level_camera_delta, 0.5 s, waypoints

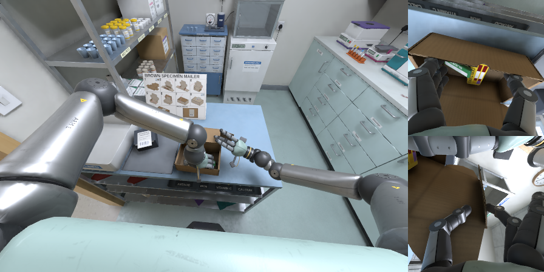R 63 531 401, -90 -16 40, -6 -88 -47, 25, tips 0 -18 143, 23 99 132, 0 25 146, -23 99 133. L -26 635 321, 3 95 31, -100 4 -1, 110, tips 0 65 145, 23 -63 147, 0 -63 147, -23 -64 146. Base. Head 5 52. Camera 1548, 0 79 62, 100 0 0

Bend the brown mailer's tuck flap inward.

R501501501499500499505t500492501i500504497m500499500r500504497 L500500500500500500501t500500499i500502500m500500500r500500500 B500500500 E499500
